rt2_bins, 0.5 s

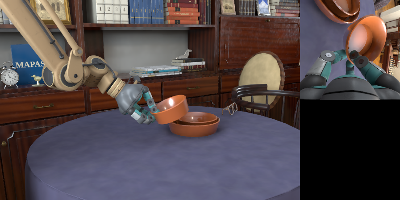R 439 566 101, 74 25 -62, 58 -72 40, 14, tips 0 -19 117, 9 5 120, -19 11 118. Camera 671 -238 310, -28 94 -20, 96 28 -3

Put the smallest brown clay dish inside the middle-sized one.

0 166 195 130 128 128 199 255 128 128 128 129 128 129 128 127 128
